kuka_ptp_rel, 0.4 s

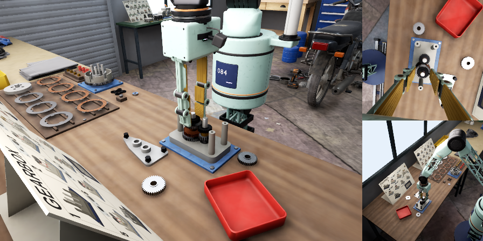R joints -21 37 119 0 24 -69, 643 242 925, -1 0 -100, 100 1 -1, 48. Torso joints 159. Base. Camera 1080 635 1245, -61 -61 -50, -69 72 -3

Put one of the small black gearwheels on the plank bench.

PTP_REL {A1 -0.01, A2 0.08, A3 -0.14, A4 -0.14, A5 0.17, A6 0.14}
GRIP(8.5)
